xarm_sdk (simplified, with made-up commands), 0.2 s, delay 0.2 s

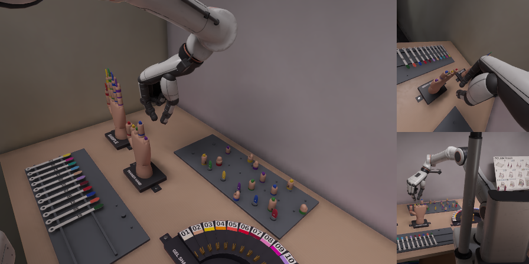R 535 427 182, -4 4 -100, -66 75 6, 0, tips 21 51 176, 23 82 177, 9 62 105, -14 57 93, -31 55 84. Base. Camera 372 -213 548, 34 77 -54, 92 -40 2
arm.set_servo_cartesian([534.6, 427.3, 182.4, 176.6, -0.2, -138.8])
arm.set_gripper_position(0)
arm.move_thumb(21.4, 50.6, 175.8)
arm.move_index(22.6, 82.2, 177.2)
arm.move_middle(8.7, 61.6, 105.0)
arm.move_ring(-14.4, 57.1, 93.2)
arm.move_little(-30.7, 55.4, 84.5)
base.move(0.0, 0.0, 0.0)

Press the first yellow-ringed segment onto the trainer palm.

arm.set_servo_cartesian([574.6, 411.0, 165.3, 176.5, 0.4, -168.6])
arm.set_gripper_position(19)
arm.move_thumb(21.5, 48.3, 176.4)
arm.move_index(22.1, 84.6, 177.7)
arm.move_middle(8.6, 61.4, 105.2)
arm.move_ring(-14.5, 57.2, 93.6)
arm.move_little(-30.4, 55.5, 84.9)
base.move(-0.1, -0.1, 0.0)
